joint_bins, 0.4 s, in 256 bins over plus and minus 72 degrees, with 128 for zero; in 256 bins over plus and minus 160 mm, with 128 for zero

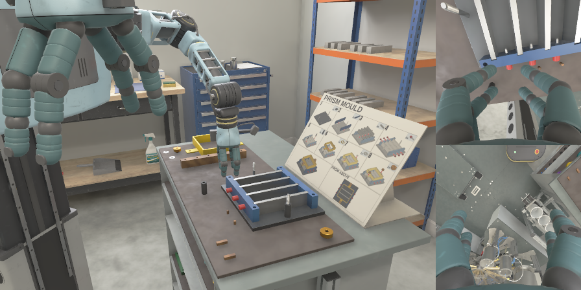R joints -43 132 60 104 -59 90 138, 427 -196 455, 0 0 -100, 0 100 0, 112, tips 19 -66 131, 19 66 131, -19 66 131, -19 -66 131. L joints 83 98 -122 127 -117 60 -20, 269 396 114, 1 1 -100, 56 -83 0, 32, tips 18 24 132, 19 -24 131, -19 -24 131, -19 24 131. Torso joints 886. Base. Camera 658 -402 539, -44 82 -37, 89 46 -3

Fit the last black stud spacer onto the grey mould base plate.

127 129 128 127 128 128 128 255 128 128 128 128 128 128 128 128 128 128 128 128 112 127 122 123 114 109 146 74 128 128 128 128 128 128 128 128 128 128 128 128 128 128 128 128
